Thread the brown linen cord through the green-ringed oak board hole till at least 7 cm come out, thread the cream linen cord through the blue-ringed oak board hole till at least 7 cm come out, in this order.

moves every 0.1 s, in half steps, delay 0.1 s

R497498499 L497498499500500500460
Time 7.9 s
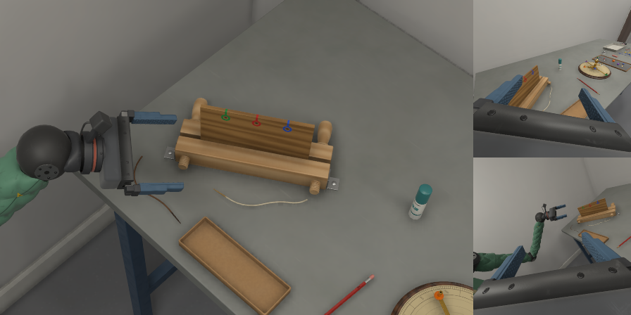C556 R517739317456518588586537535110e521822186 L485774435595525518512524404110e340838389

L498508501503500507460
L497522504507498519460
L496534506509498533460
L494540510513498545460
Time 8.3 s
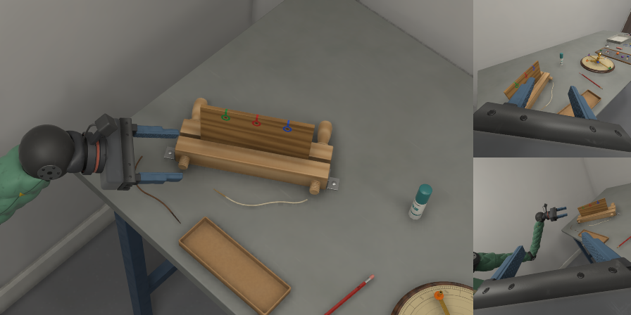C556 R517739317456518588586537535110e521822186 L485778435592534520510529405056e340836391

L492538511515498550477
L491536509513500551500
L490534507513502551500
L489534505513502551500e531446551
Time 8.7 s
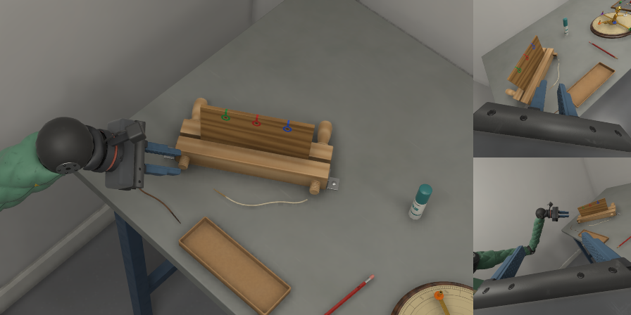C556 R517739317456518588586537535110e521822186 L484787438574562526498541409022e340824404

R498496496 L489534505513502551500e540450545
L488532508513506551500e540452543
L489538510515510550500e536454538
L489544510515516546500e528460531
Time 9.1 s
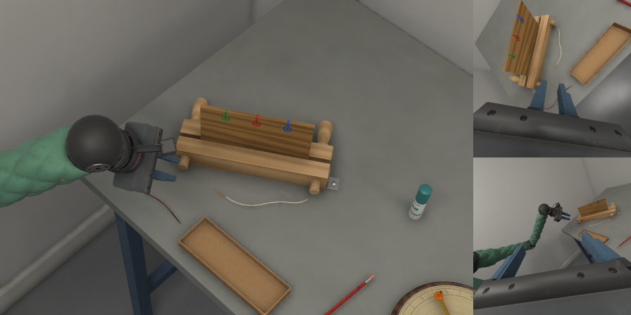C556 R517739317456518588586537535110e521822186 L482795440548582532478546414022e345813414

L493554512516526537500e510472520
L496568515516538528500e491482513
L496570511506542526500e495486509
L493562508491534531500e520486510
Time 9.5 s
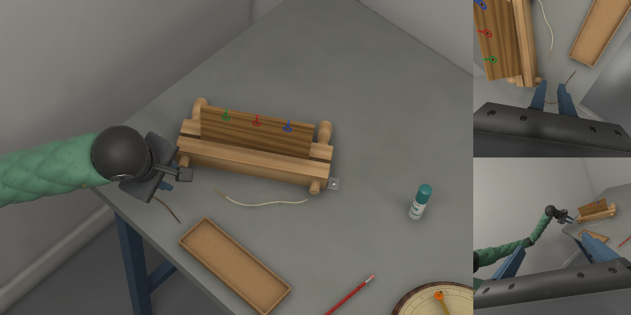C556 R517739317456518588586537535110e521822186 L481809443532588533448546428022e346806419

L493550503477528535500e543484511
L493550499470524539500e554488507
L493542499472520534500e552482511
L493536499475516526500e539470517
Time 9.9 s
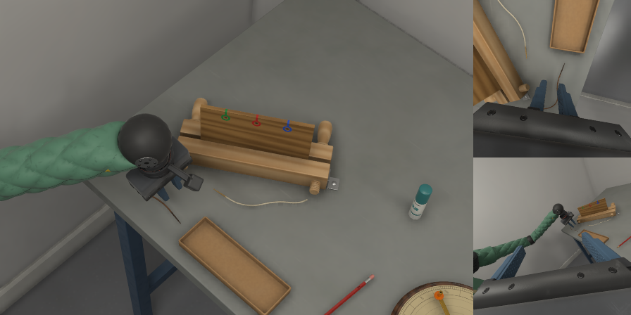C556 R517739317456518588586537535110e521822186 L480821444512598513425518436022e351803421

L492530502480510518500e526464521
L495526503488504512500e518466518
L496518502e512478512
L498504501498500501500
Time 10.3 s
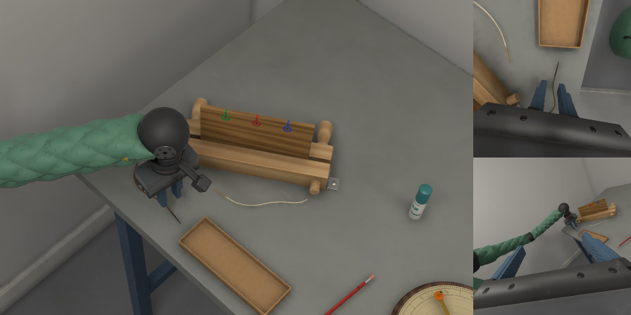C556 R517739317456518588586537535110e521822186 L479828445500600500420500440022e355796425

hold
L499498498
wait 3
L498494496
hold
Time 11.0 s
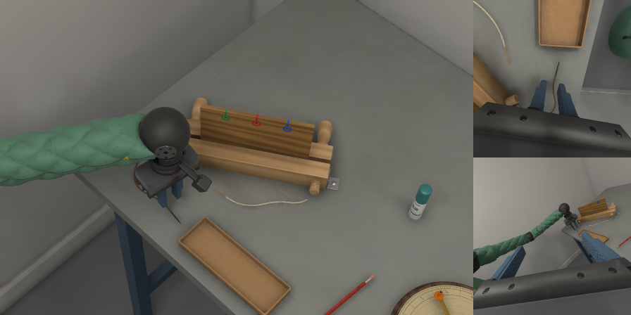C556 R517739317456518588586537535110e521822186 L479828445500600500420500440022e355795426

hold
hold
L496500497
L496504497
L496506497
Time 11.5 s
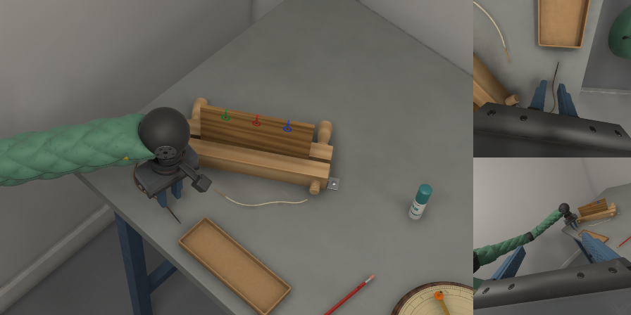C556 R517739317456518588586537535110e521822186 L478828444500600500420500440022e355795426

L498508496500502500500
L498508496
L496508497
L496508497
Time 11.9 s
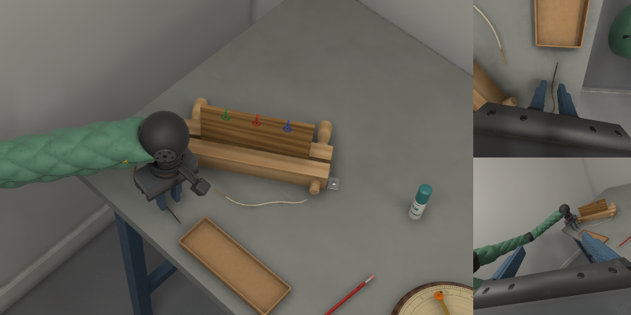C556 R517739317456518588586537535110e521822186 L478831444500600500420500441022e354795426

L496508497
L499506498
L499506498
L499506498
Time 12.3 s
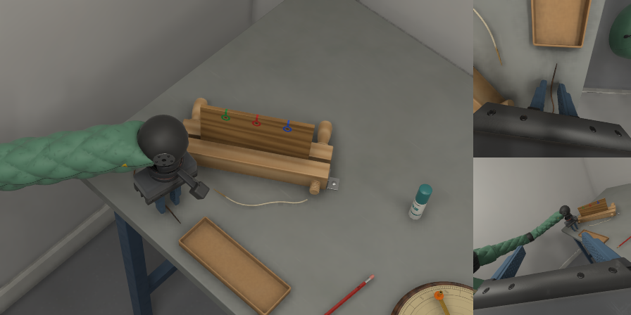C556 R517739317456518588586537535110e521822186 L478833444500600500420500441022e354796425

L497506499
L497504499
L499504498
L499502498
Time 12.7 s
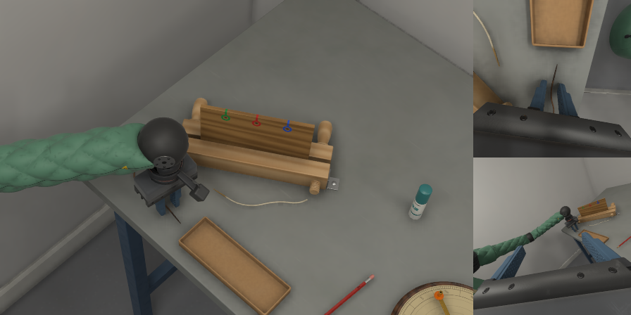C556 R517739317456518588586537535110e521822186 L478835444500600500420500441022e353797425

L499502498
L497502499
L499502498
L499502498
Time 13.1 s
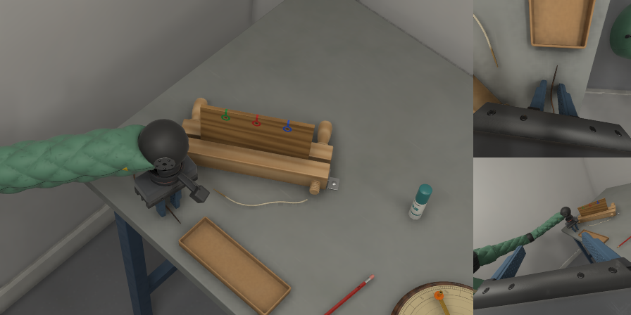C556 R517739317456518588586537535110e521822186 L478836444500600500420500441022e353797425

L499496498
hold
hold
hold
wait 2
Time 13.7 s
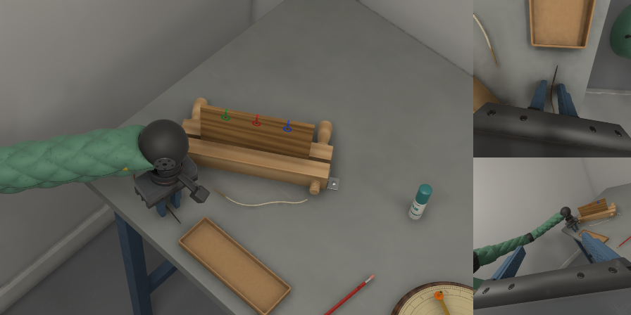C556 R517739317456518588586537535110e521822186 L478836444500600500420500441022e353797425

L499498498502500499497
hold
L497496499500500500497
hold
L499496498500500500497
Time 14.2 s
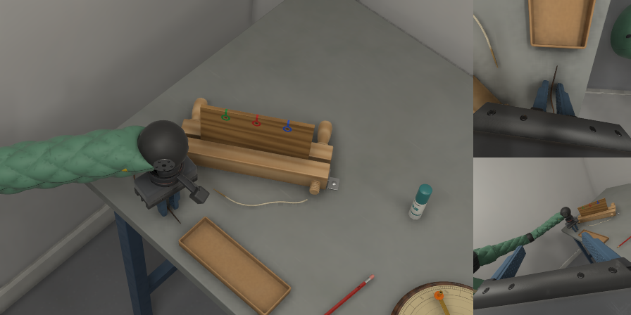C556 R517739317456518588586537535110e521822186 L478836444500600500420500441016e353797425

L499498498
L499498498500500500497
hold
L499496498500500500497
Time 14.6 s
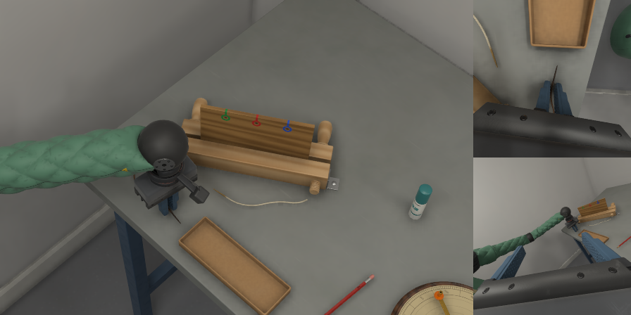C556 R517739317456518588586537535110e521822186 L478836444500600500420500441010e353797425

hold
L499496498500500500497
hold
L500490500502500499500
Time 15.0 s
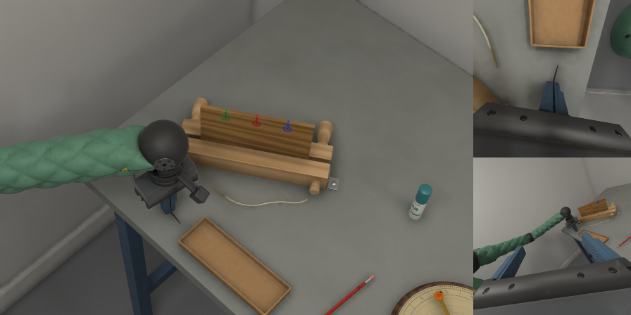C556 R517739317456518588586537535110e521822186 L478836444500600500420500441001e353797425

L501474502503500496500
L504460503505494493500
L506458504512480488508
L507460505516470483500
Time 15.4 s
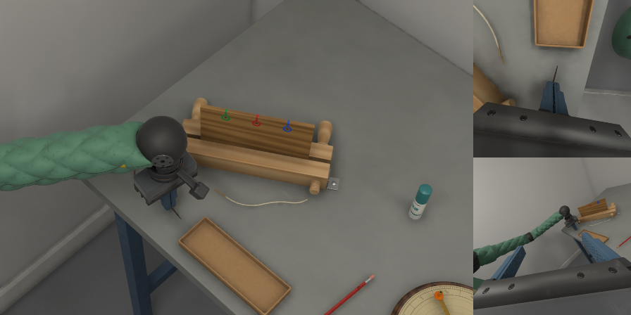C556 R517739317456518588586537535110e521822186 L478832444502600502421503439001e353795426

L508462507516464479500
L511464508517460474500
L510466506514460473500e491522486
L512466506513460472500
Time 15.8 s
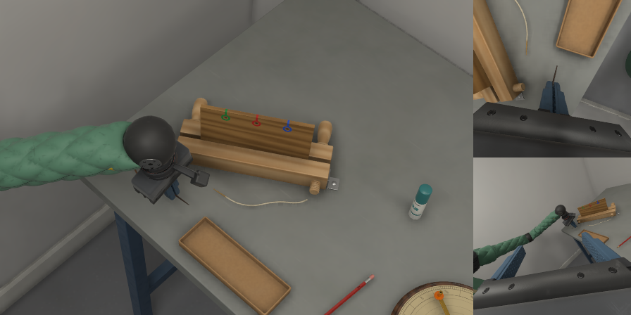C556 R517739317456518588586537535110e521822186 L480824446515598516441522422002e349796425

L513466505510458471500
L513468505506458471500
L512470503502460472500
L512470506499458474500
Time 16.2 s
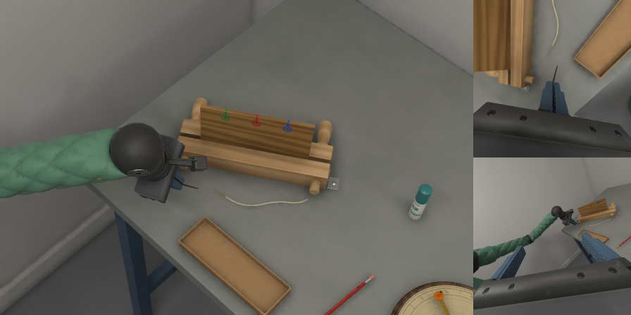C556 R517739317456518588586537535110e521822185 L483817447528591529474537411002e346801422

L512472503494456474500
L514472502489456477500e533534480
L514472502486458480500e543532479
L514474502484456481500
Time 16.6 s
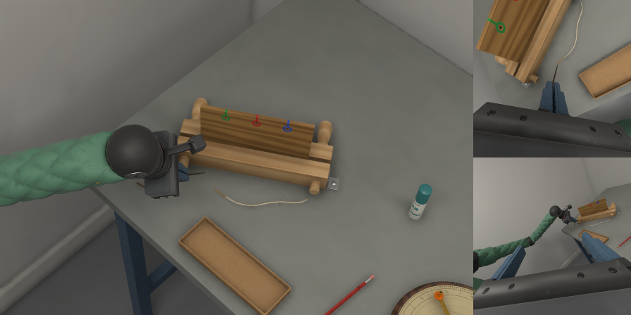C556 R517739317456518588586537535110e521822186 L486812448535587535510534406002e349806419

L516476501483458484500
L518478500481458484500e549514487
L517478498479458488500e542488504
L517480498476458492500e537464522
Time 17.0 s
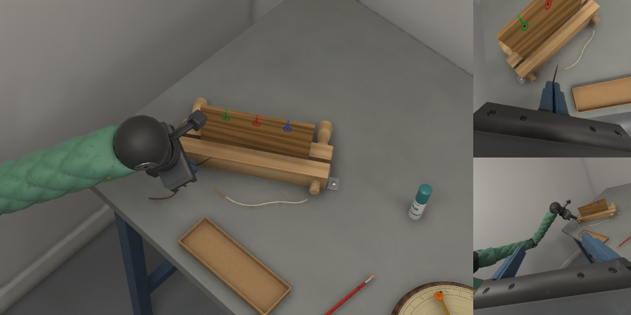C556 R517739317456518588586537535110e521822186 L490807449535587535544518412002e357811415

L516480501473456495500e537450531
L516482501473458500500e541450529
L515482504472460502500e544448528
L519484507473458504500e546444527
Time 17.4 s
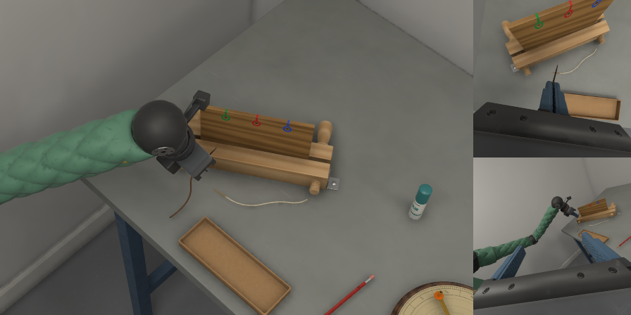C556 R517739317456518588586537535110e521822186 L494804449527592528570501429002e363802421

L518486509474456506500e553452519
L517488512474458510500e558454514
L515492517475458512500e556448515
L512494525477462513500e551440518
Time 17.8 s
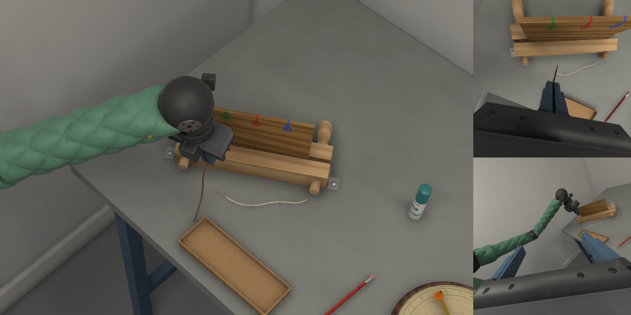C556 R517739317456518588586537535110e521822186 L498802451515598515589493455002e372791426

L509500527480468514500e547444515
L506502526484478512500e543452511
L506504526491490509500e534456510
L504504522495498504500e524464508
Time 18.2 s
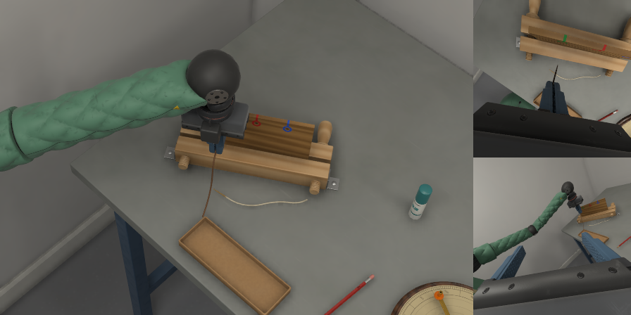C556 R517739317456518588586537535110e521822185 L501802457503600502598498478002e380779429

Le517482503
hold
L497498499
hold
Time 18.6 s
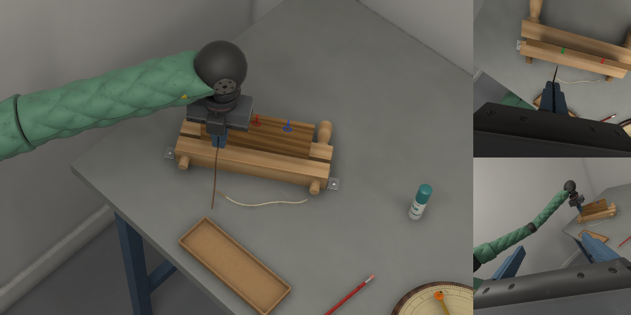C556 R517739317456518588586537535110e521822185 L502803460500600500598500479002e381774431

L497498499
hold
hold
hold
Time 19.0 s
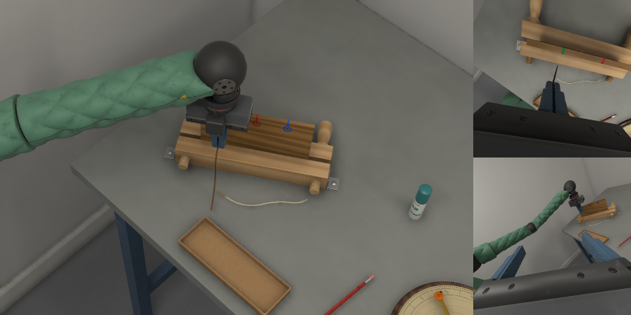C556 R517739317456518588586537535110e521822185 L502803460500600500598500479002e381774431

hold
hold
hold
hold
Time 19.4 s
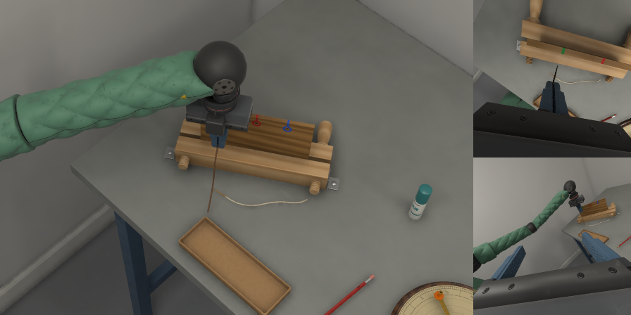C556 R517739317456518588586537535110e521822185 L502803460500600500598500479002e381774431

hold
hold
hold
hold
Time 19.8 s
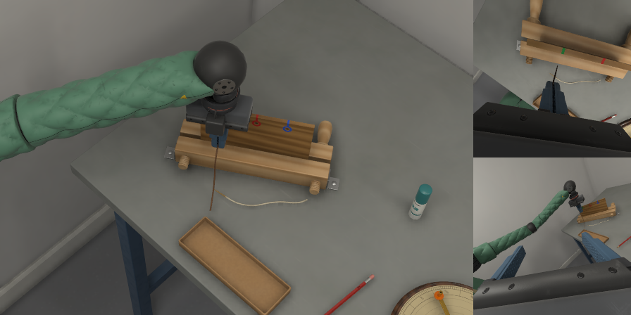C556 R517739317456518588586537535110e521822186 L502803460500600500598500479002e381774431

hold
hold
hold
hold
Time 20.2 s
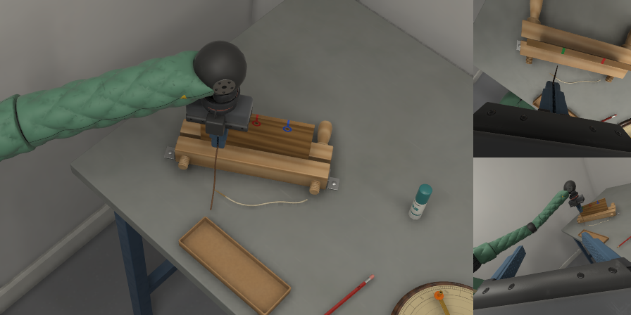C556 R517739317456518588586537535110e521822186 L502803460500600500598500479002e381774431

hold
hold
hold
L500496504
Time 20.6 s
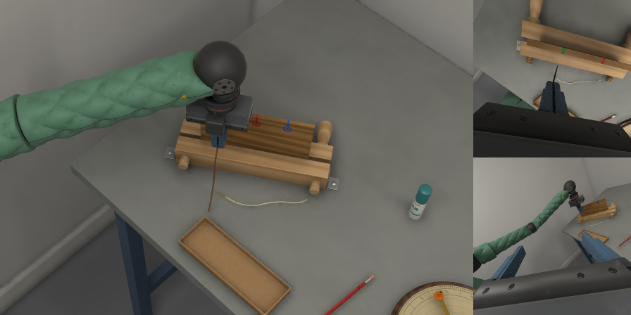C556 R517739317456518588586537535110e521822185 L502803460500600500598500479002e381774431

L501498511
L501498515
L500498513
L501496511
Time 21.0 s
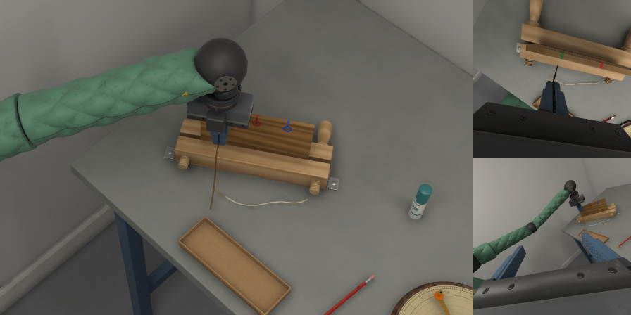C556 R517739317456518588586537535110e521822185 L502803462500600500598500479002e382774431

L501496506500502500500
hold
L500496500
hold
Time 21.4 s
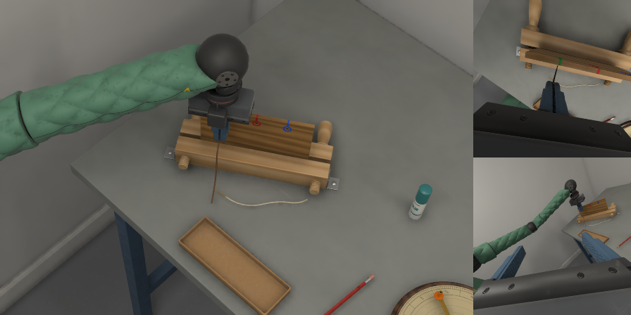C556 R517739317456518588586537535110e521822185 L503803464500600500598500478002e382773431

hold
hold
hold
hold
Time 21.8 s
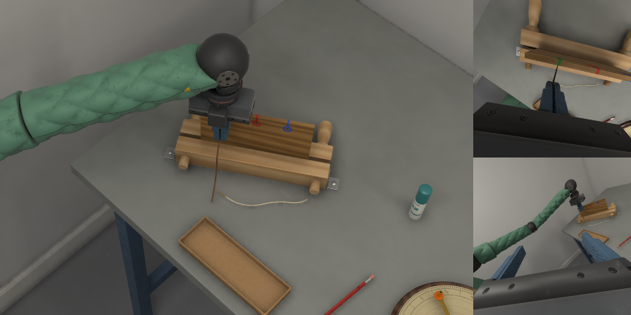C556 R517739317456518588586537535110e521822185 L503803464500600500598500479002e383773431

L497498499500498500500
L498498501
hold
hold
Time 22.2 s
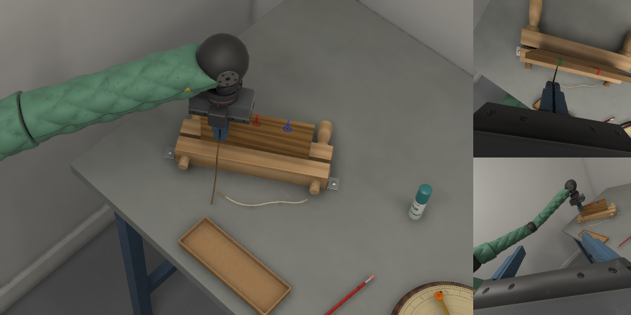C556 R517739317456518588586537535110e521822185 L503803465500600500598500479002e383773431

hold
hold
L497496499
L498496501
